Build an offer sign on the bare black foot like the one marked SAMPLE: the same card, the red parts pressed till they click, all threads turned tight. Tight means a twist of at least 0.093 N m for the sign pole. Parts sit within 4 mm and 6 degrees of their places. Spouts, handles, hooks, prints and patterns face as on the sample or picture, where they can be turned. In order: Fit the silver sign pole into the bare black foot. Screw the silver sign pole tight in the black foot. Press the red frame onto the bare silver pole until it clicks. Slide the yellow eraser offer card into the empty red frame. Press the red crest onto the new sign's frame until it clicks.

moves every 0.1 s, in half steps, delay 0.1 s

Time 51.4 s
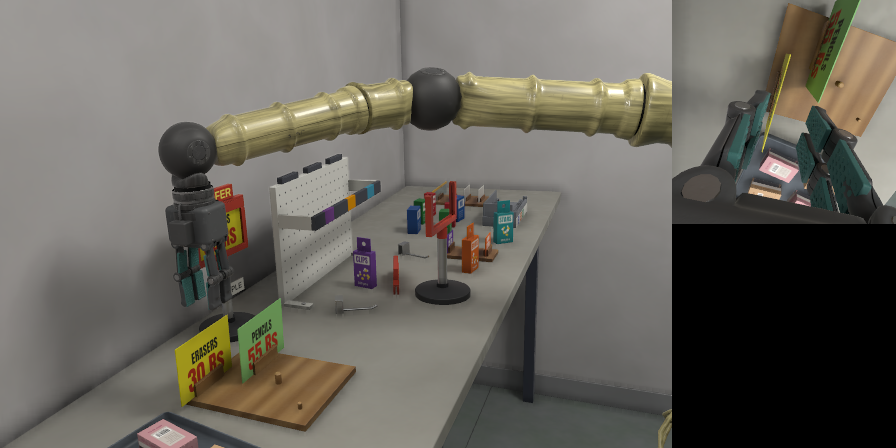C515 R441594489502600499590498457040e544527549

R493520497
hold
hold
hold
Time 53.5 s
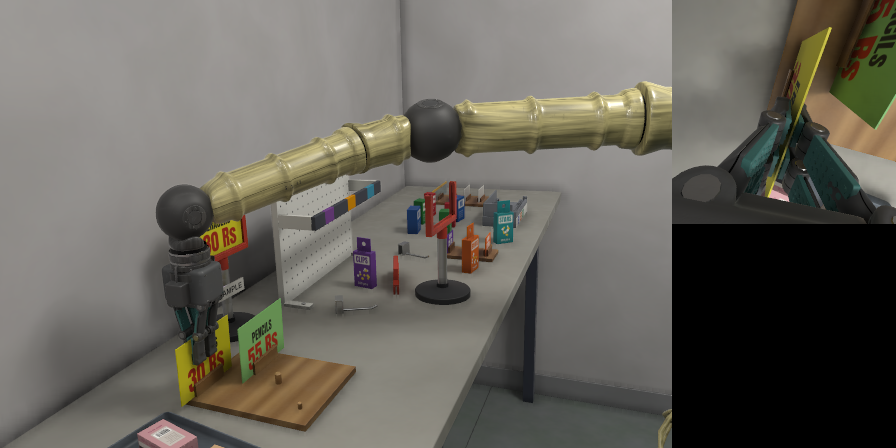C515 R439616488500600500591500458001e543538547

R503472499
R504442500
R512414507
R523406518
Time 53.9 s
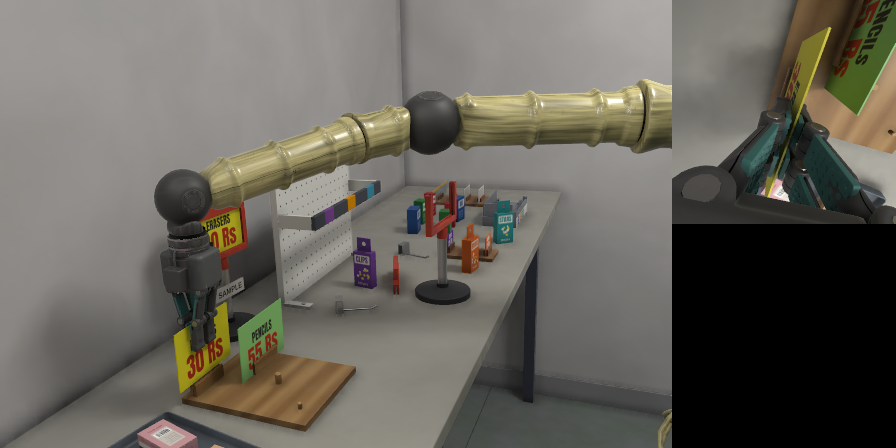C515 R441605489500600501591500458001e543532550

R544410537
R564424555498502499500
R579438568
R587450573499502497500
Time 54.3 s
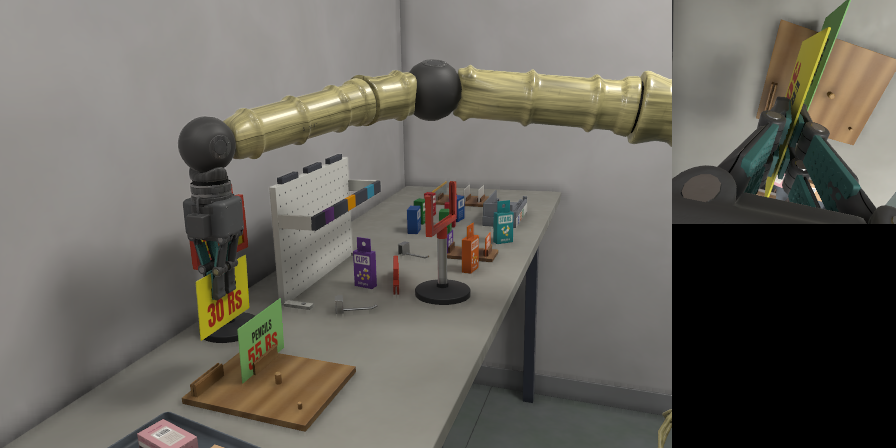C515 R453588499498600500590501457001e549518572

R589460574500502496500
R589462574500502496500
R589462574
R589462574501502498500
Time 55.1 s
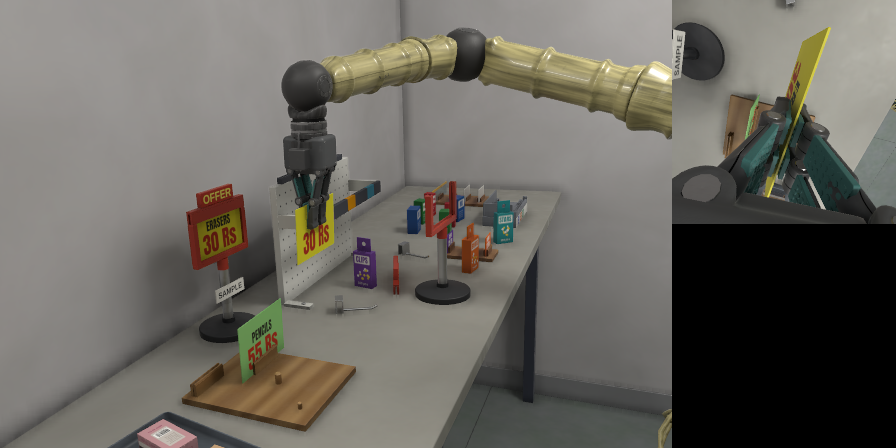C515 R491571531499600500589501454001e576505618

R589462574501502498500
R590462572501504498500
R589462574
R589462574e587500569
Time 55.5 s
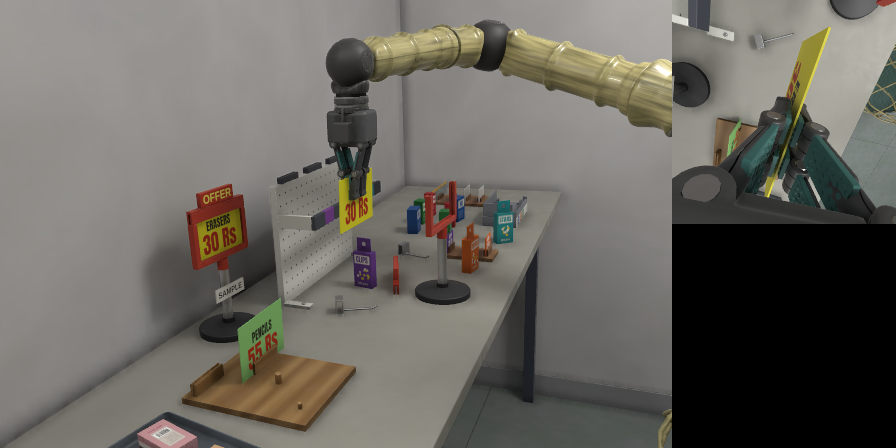C515 R511562548499600500588501453001e595501635

R589464574501502498500
R589464574
R589462574499502497500
R589462574
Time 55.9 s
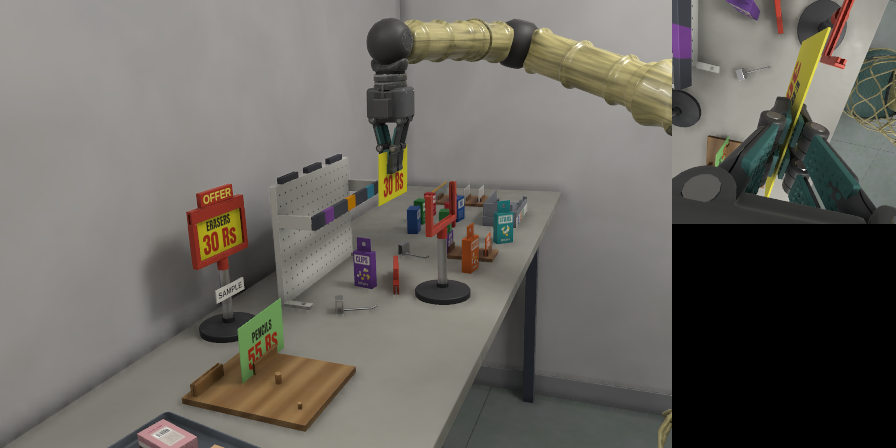C515 R530554564499600500587501452001e616502649

R589466574501502496500
R586472570501502496500e596526544
R575490562501502498500
R560508549
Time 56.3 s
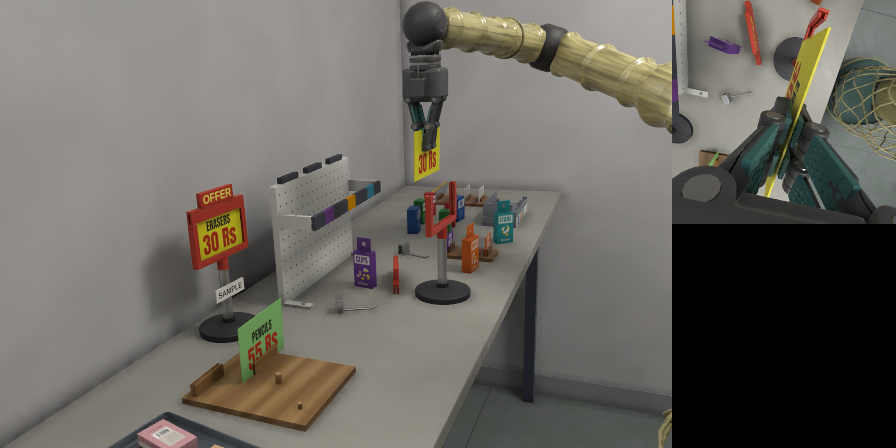C515 R548548579499600499587500450001e637507659

R534522528
R510530508
R499522497
hold
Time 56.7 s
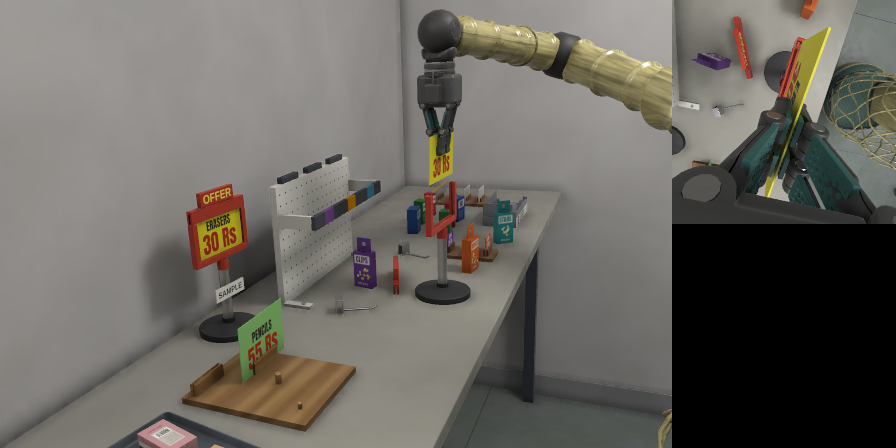C515 R553553582500600500587500450001e643511661

hold
hold
R500510500
R500522500
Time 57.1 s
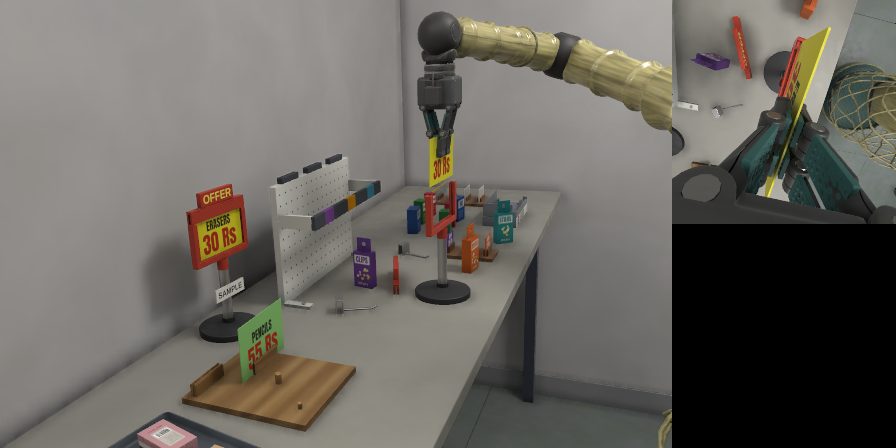C515 R553554583500600500587500450001e643511661

R501522498
R501514498
R501510498
R501510498
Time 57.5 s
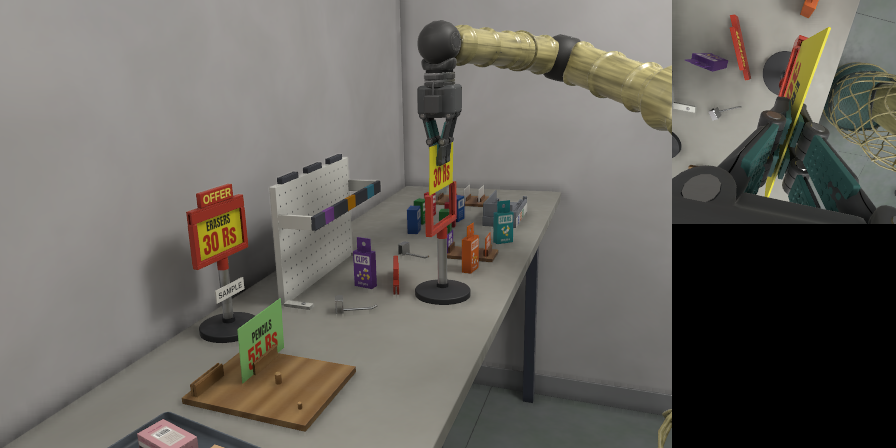C515 R553558583500600500587500450001e643512661

hold
R500502500
hold
hold
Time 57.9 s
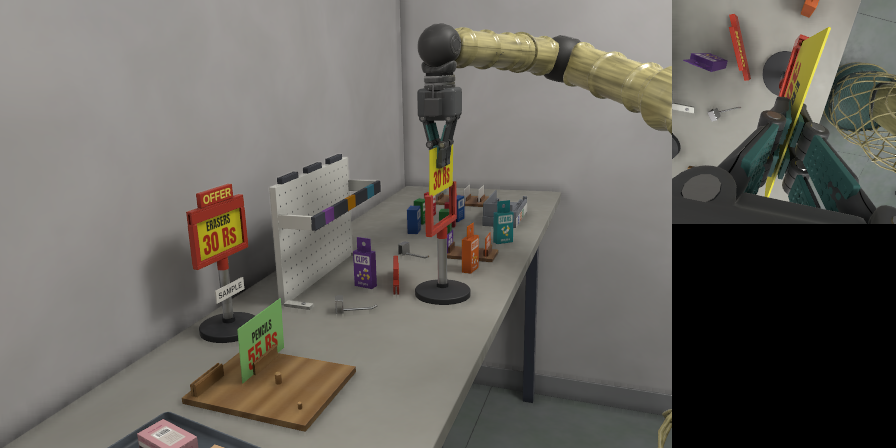C515 R553559583500600500587500450001e643512662

R501512498
R499526497
R499536497
R500542500
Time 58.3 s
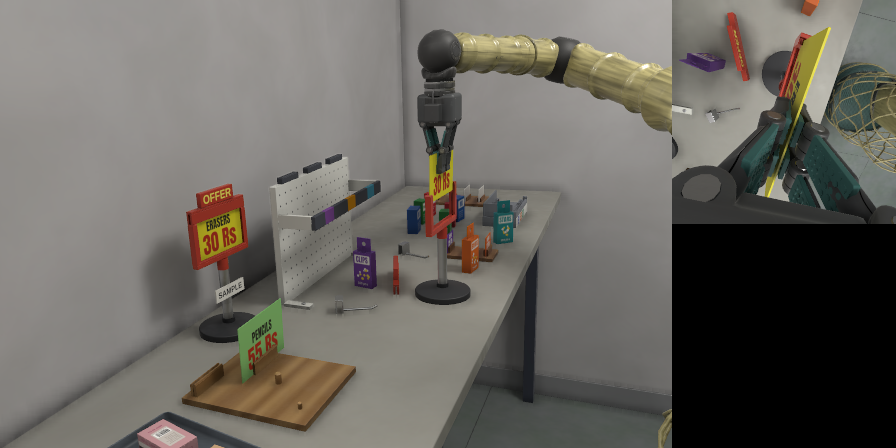C515 R553564583500600500587500450001e643514662

R500544500
R501544498
R501540498e500520504
R501532498
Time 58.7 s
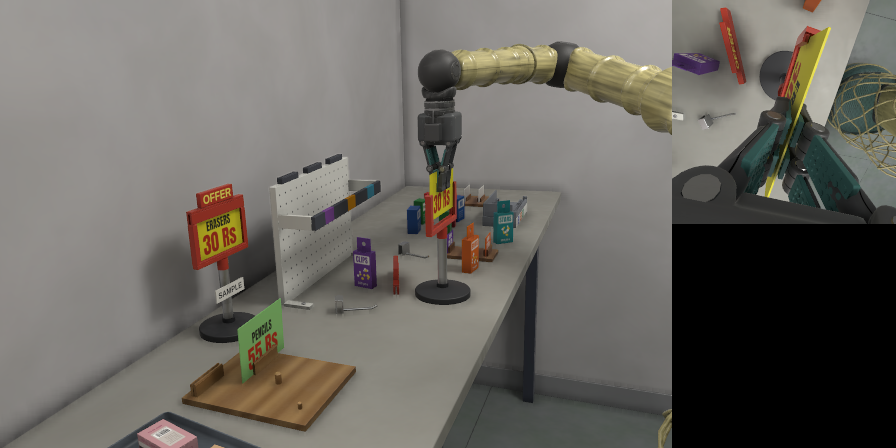C515 R553573583500600500587500450001e643517662

R501524498
R501518498
hold
hold
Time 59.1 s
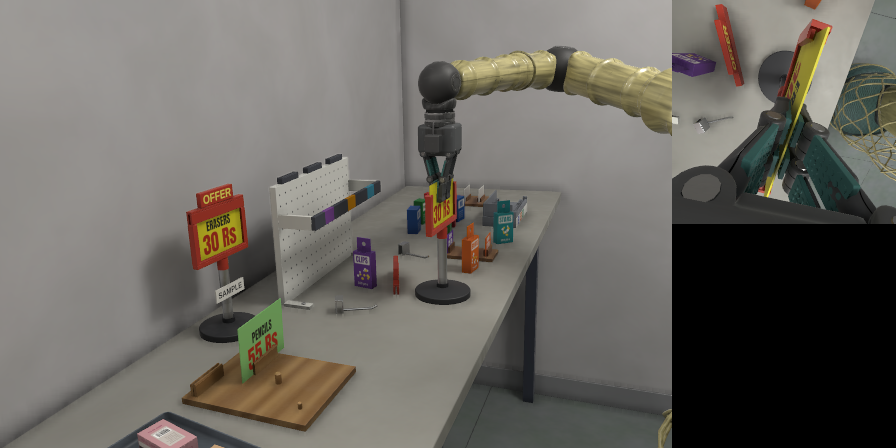C515 R553577582500600500587500450001e643518663

R500504500
hold
R501504498500500500520
hold
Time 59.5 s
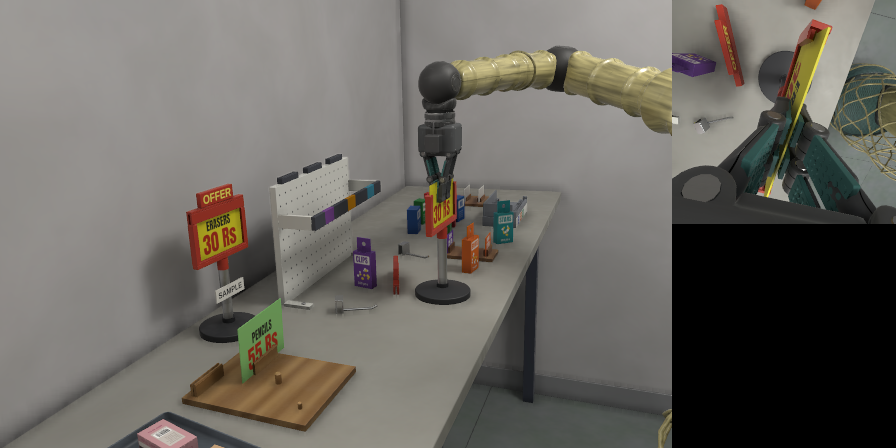C515 R553577583500600500587500450010e643518663

hold
hold
hold
hold
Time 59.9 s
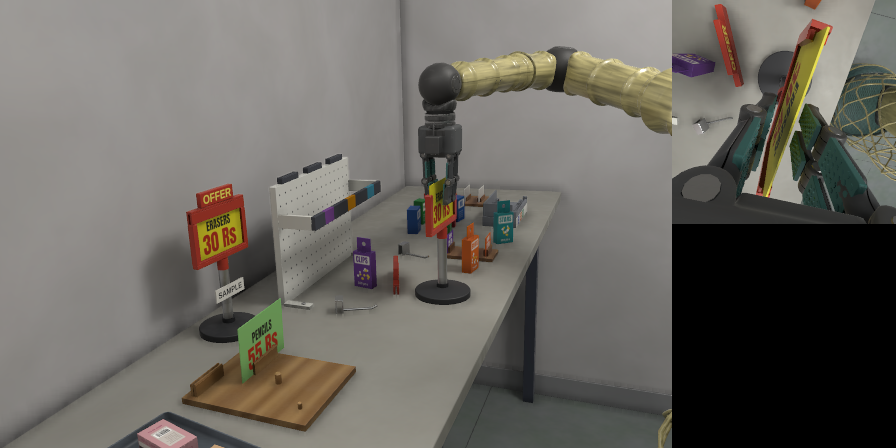C515 R553578583500600500587500450026e643519663

hold
R500470500
R497440501500500500504
R487418510500496500500
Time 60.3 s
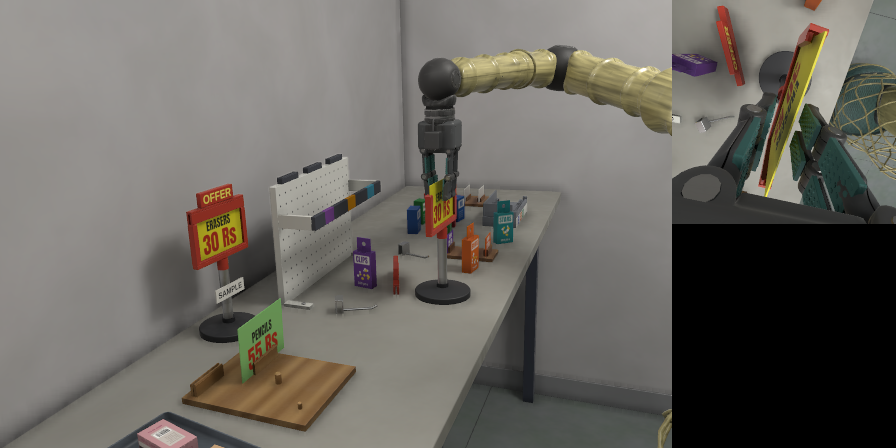C515 R553571583500600500587500450029e643517662

R472416523500492500500
R444450549500482500500
R423500569501474498500e474504494
R420546572501468498500e473522498
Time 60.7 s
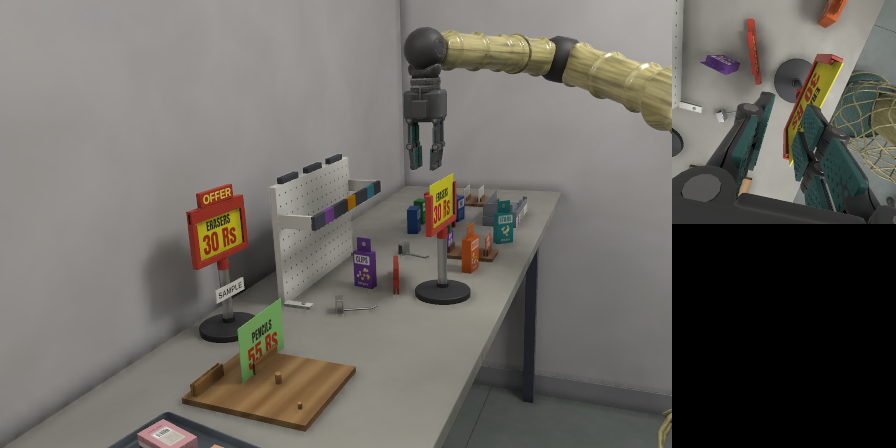C515 R542561593500600500592500462030e640513661

R430576563502464501500
R451598543501466503500
R471614525501470503500
R486622514501480503500
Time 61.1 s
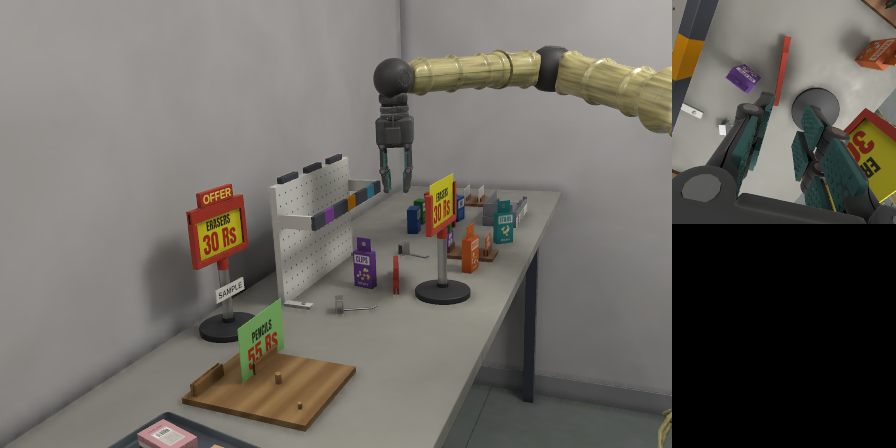C515 R530581603501600499599499486030e636520661

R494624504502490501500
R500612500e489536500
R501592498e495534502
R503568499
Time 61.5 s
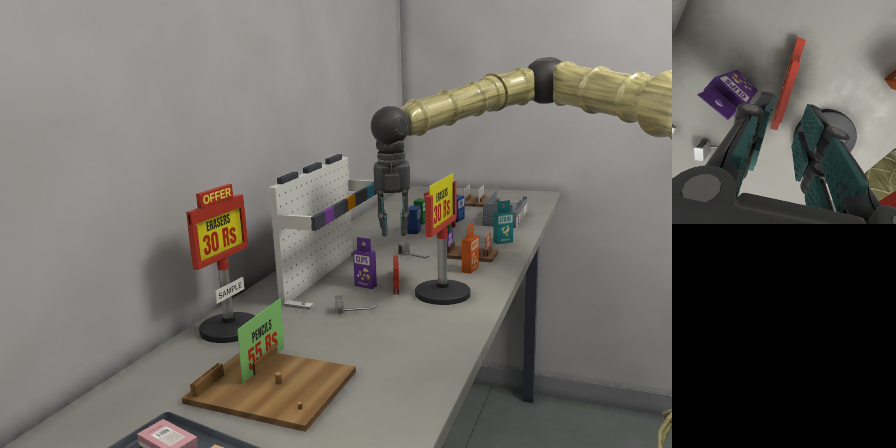C515 R530605604501600500600499490030e633527661

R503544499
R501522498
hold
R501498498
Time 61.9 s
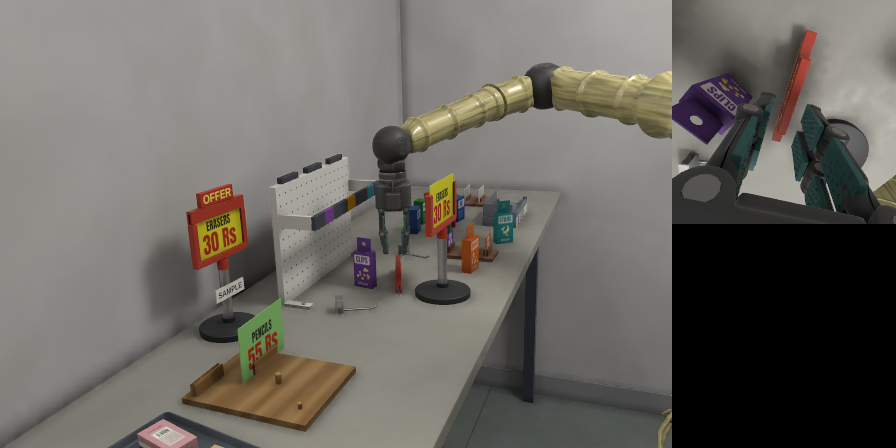C515 R530611604501600500600499490030e632528661

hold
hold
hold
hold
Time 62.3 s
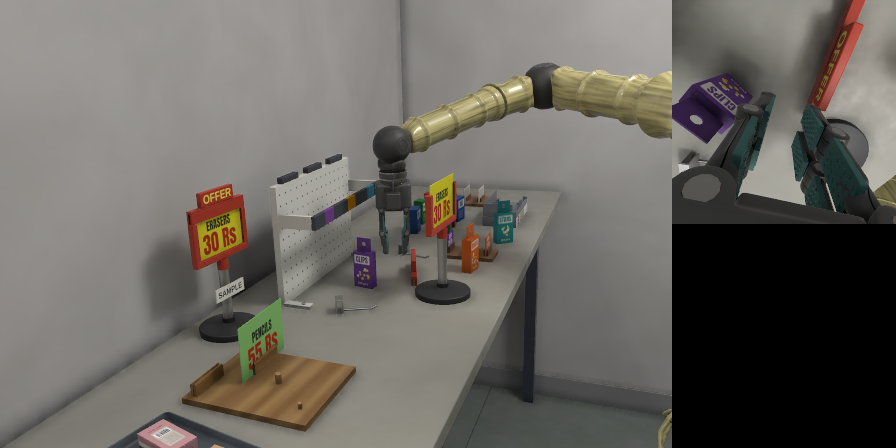C515 R530611604501600500600500490030e633528661

hold
R518500516
R536500534
R547500544499502502500
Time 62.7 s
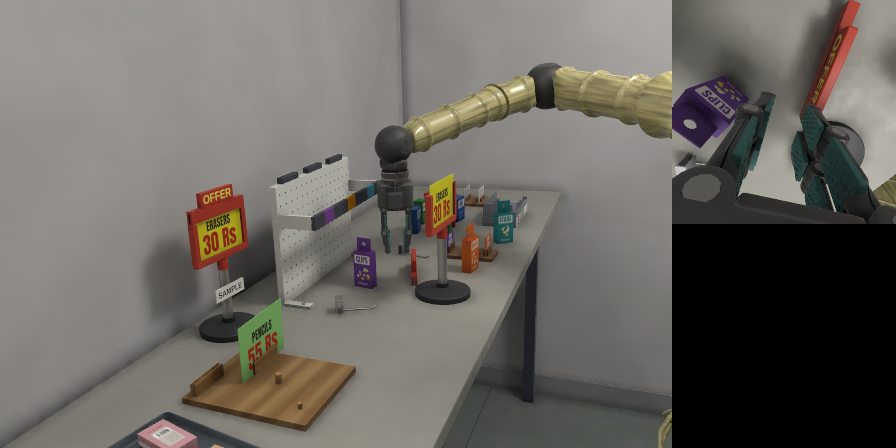C515 R534611607500600500600500490030e638529662

R546500546500504500500
R537500536
R525500523
R513500511500500500500
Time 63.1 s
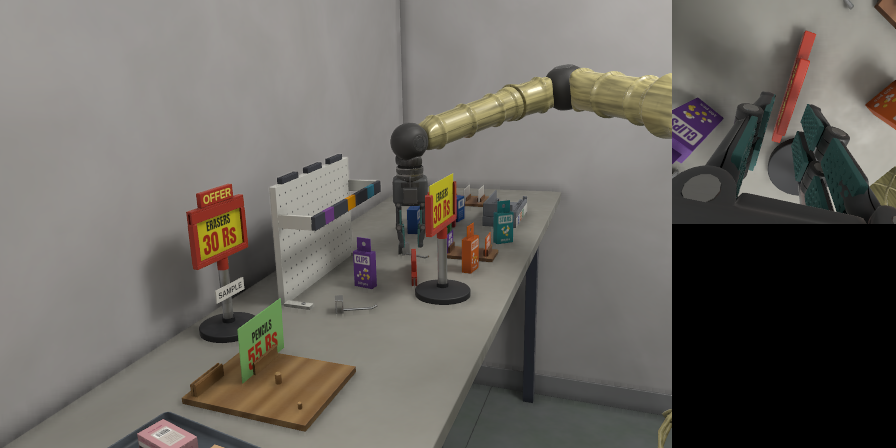C515 R542611616500600500599500488030e649531665

hold
hold
hold
R499516497
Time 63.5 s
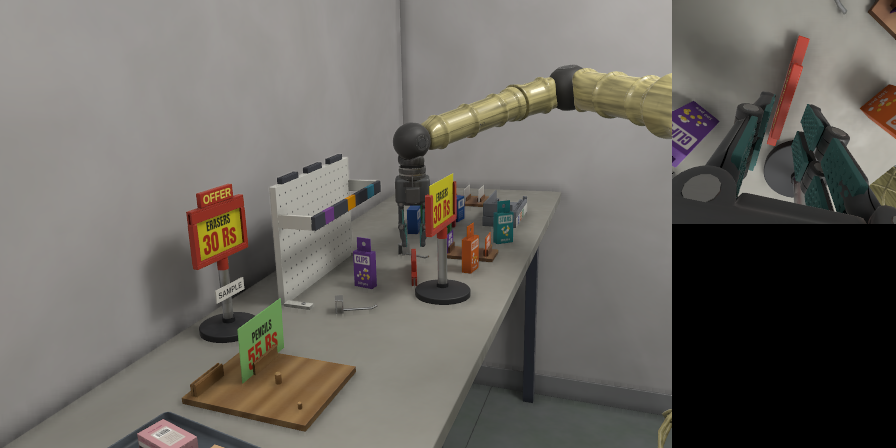C515 R542611616500600500599500488030e650531665

R499536497500498500500
R499548497
R499552497
R501542498
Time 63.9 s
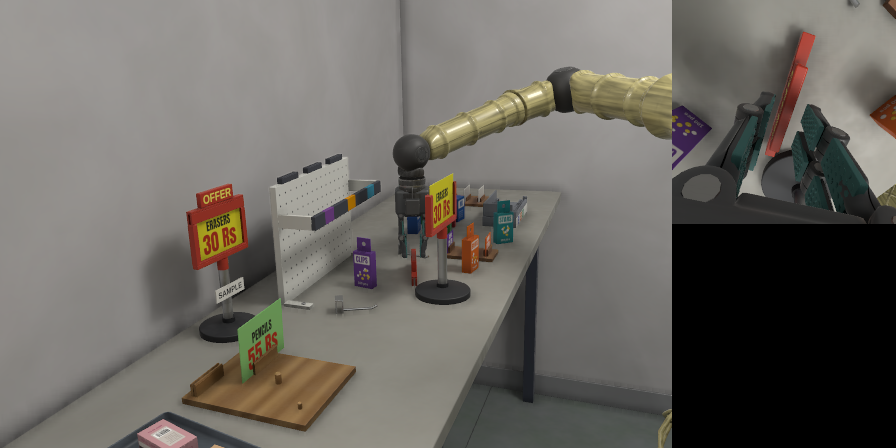C515 R542621616500600500599500489030e647532665

R501530498
R501516498e498510499
Re502508501
hold
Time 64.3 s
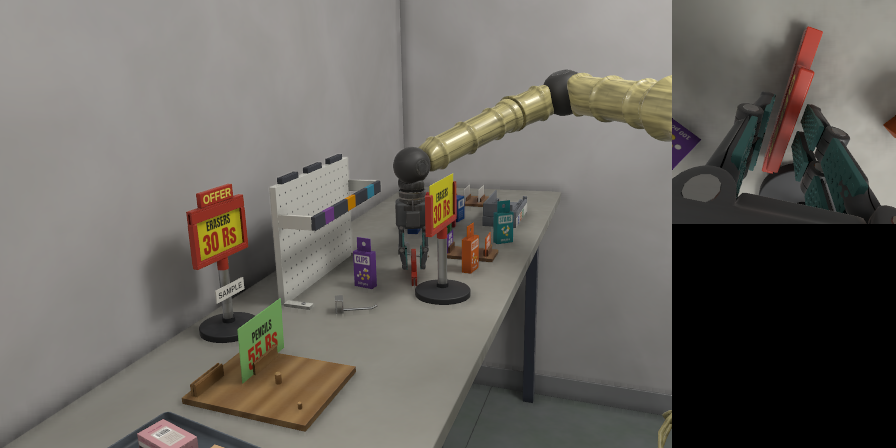C515 R542625616500600500599500489030e647534665

R501498498500500500470
hold
hold
hold
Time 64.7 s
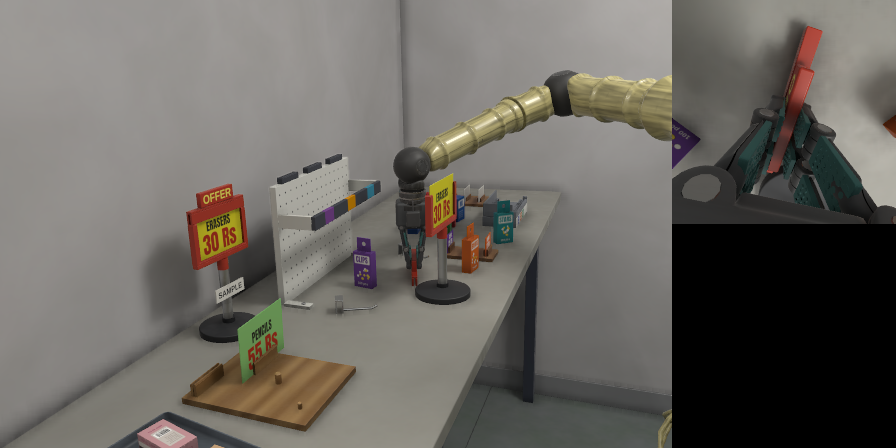C515 R542625616500600500599500489011e647534665

hold
hold
R499472497
R501442498
R501414498
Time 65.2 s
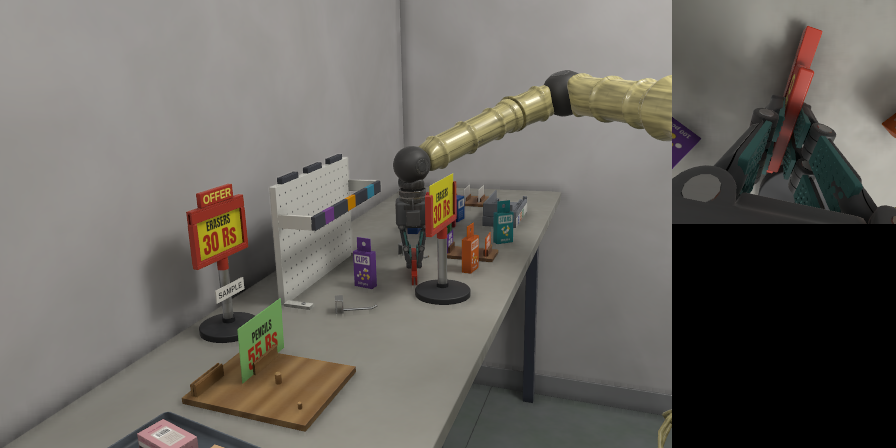C515 R542621616500600500599500489011e648533665

R501400498
R501390498
R501384496
R504382489501506498500e504478500
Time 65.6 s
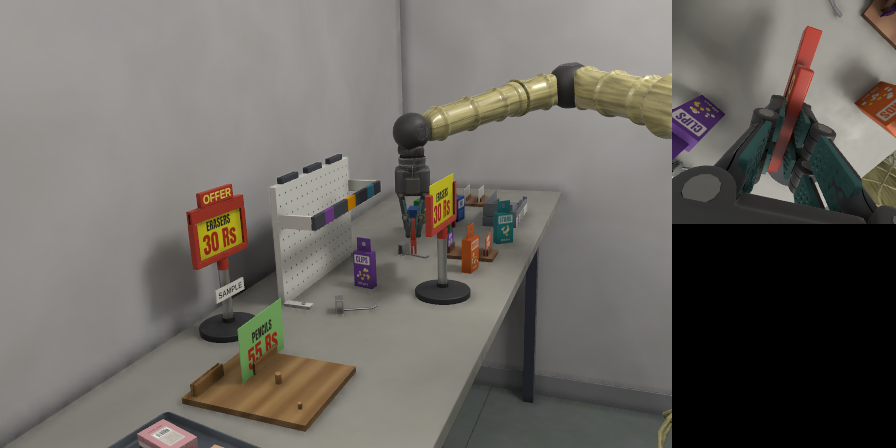C515 R542599616500600500599500489011e651527665

R507384477501514498500e499476497
R510390463501520498500e493474497
R515394450500524500500
R521404435500528500500
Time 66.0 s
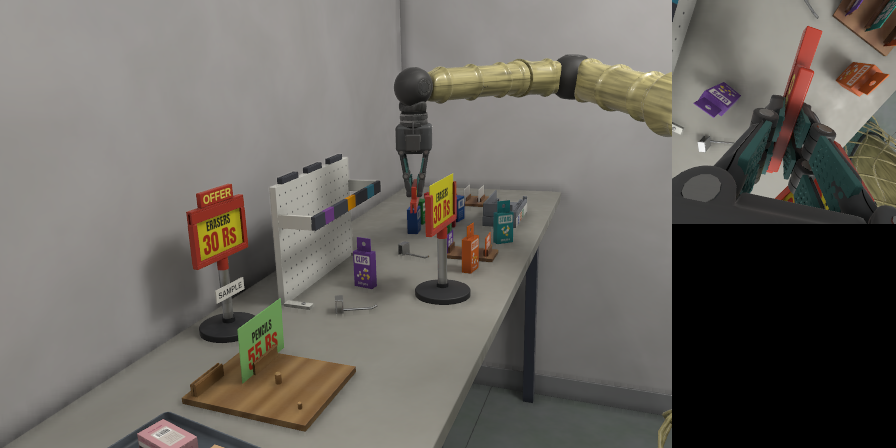C515 R544574610500600500597500478011e651521665

R526414424499530497500
R526420418499528497500
R526430413501526498500
R525454420500520500500
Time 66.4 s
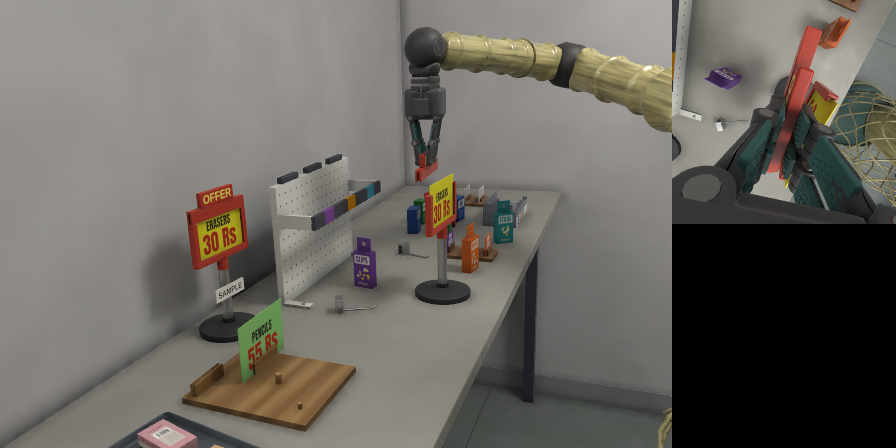C515 R549556594500600500590500457011e645513662

R521480435498512499500
R511506461498506499500
R503522488
R501520498
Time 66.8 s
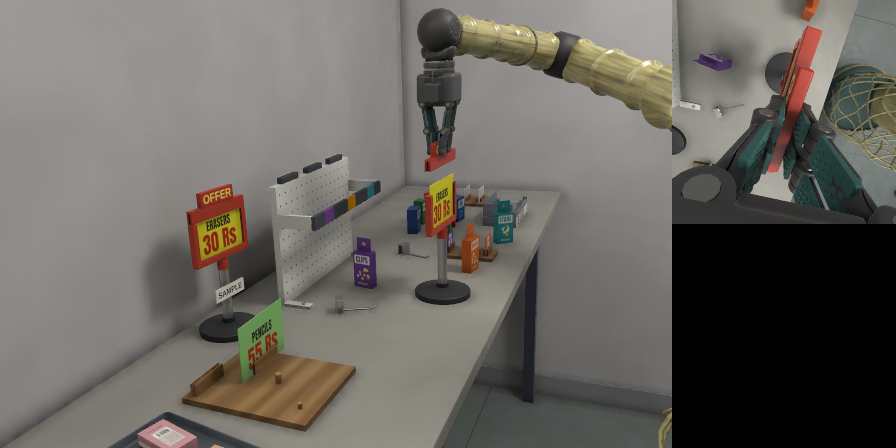C515 R553553582500600500587500450011e643511661

hold
hold
R499498497
R498502499
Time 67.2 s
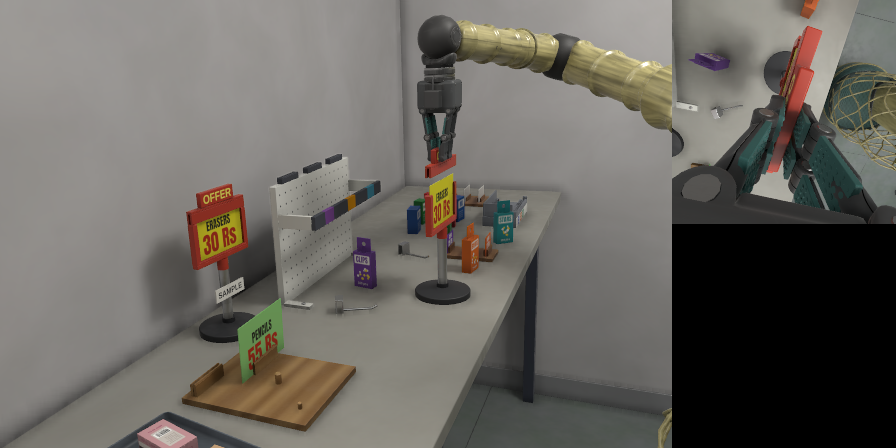C515 R553555582500600500587500450011e643511661

R498514499
R500524500
R501522498
R501514498
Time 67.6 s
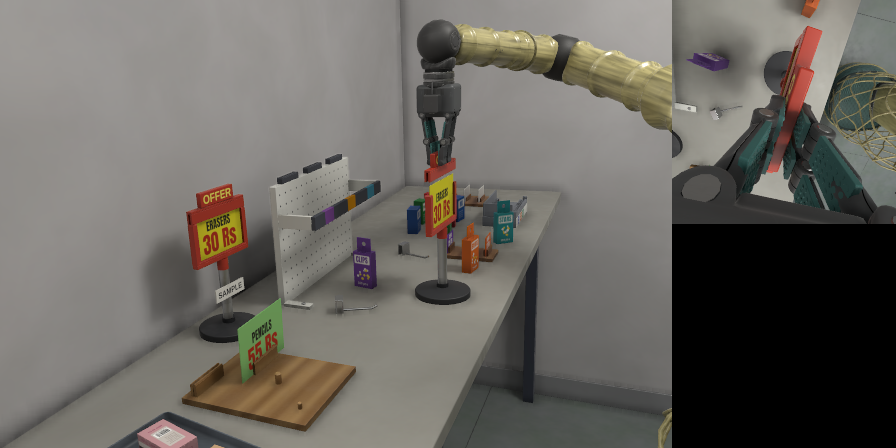C515 R553558583500600500587500450011e643512662

R501510498
R501510498
hold
hold
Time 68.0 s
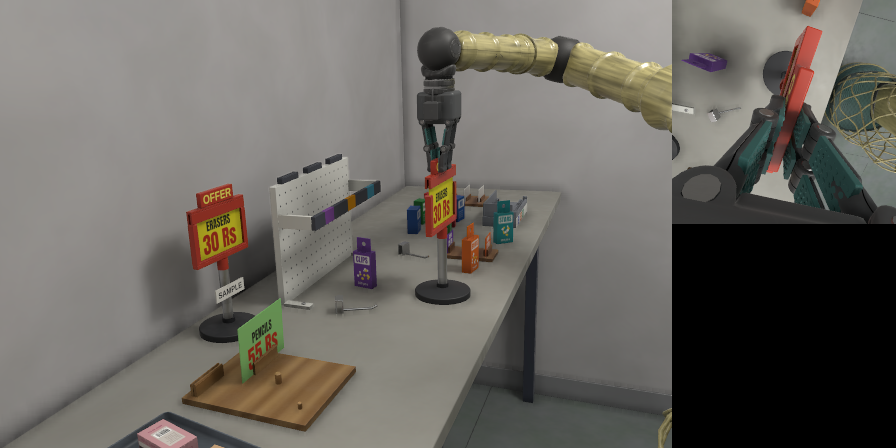C515 R553561583500600500587500450011e643513662

hold
R499508497
R499518497
R501522498e497516501
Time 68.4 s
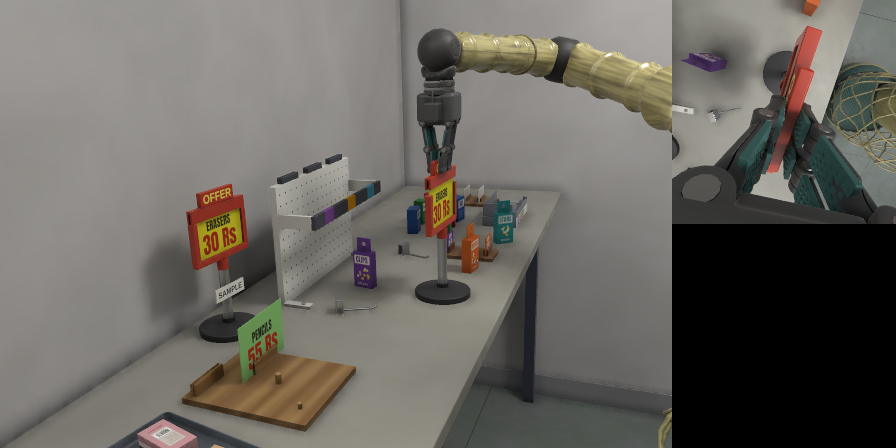C515 R552562582500600500587500450011e643513662

R501522498e499514502
R500522500
R498526499500502500500
R498532499
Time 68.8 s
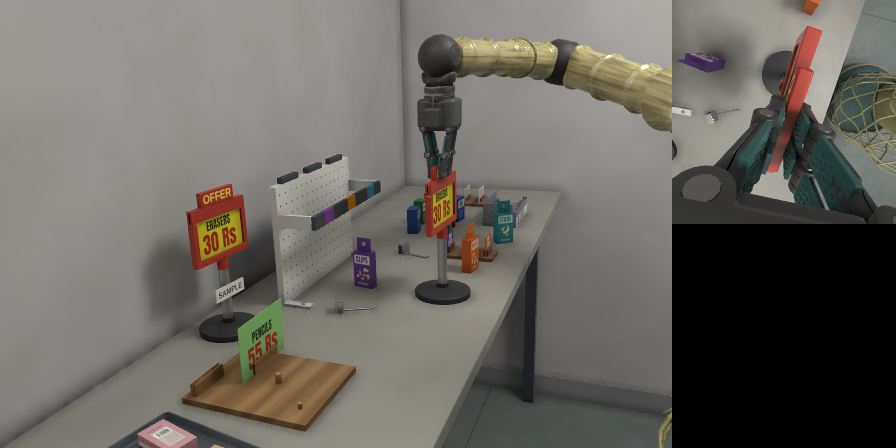C515 R553564582499600500587501450011e642514662

R498536499
hold
R498536499499502497500
hold
hold
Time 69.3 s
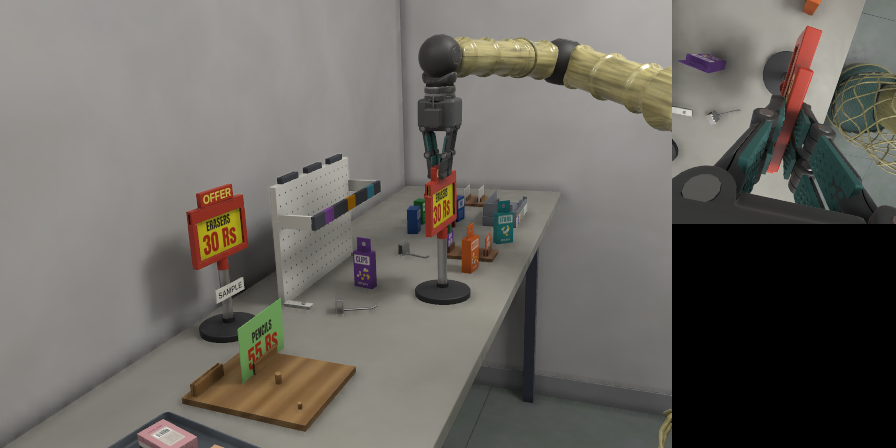C515 R553564582499600501586501450011e642514662

R500526500
R500516500
R498506499
R500498500
R500496500
